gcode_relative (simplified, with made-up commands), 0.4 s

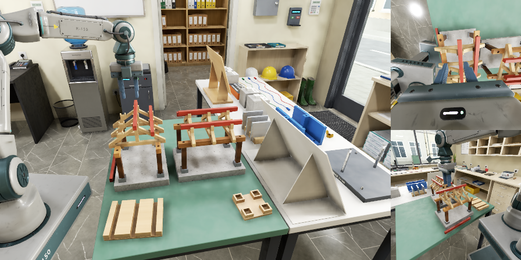R 298 403 301, 1 -2 -100, 97 26 0, 38. Base. Camera 606 -452 637, -6 87 -49, 100 7 0

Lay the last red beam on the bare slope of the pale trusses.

G91 G1 X-65.0 Y32.6 Z-32.7 A-6.1 B-2.0 C0.1 S37.8
